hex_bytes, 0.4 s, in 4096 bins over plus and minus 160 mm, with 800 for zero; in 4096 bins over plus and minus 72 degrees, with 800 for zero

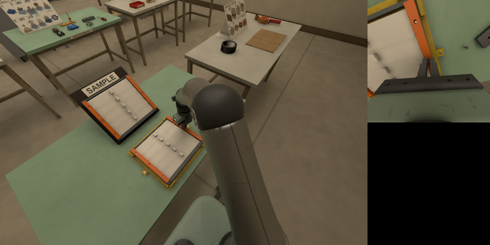R 2 662 458, 0 100 -1, 77 1 64, 7. Base. Camera 712, 0 81 59, 100 0 0

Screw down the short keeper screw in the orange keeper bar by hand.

8047FD8007FD80180BBE3800800800
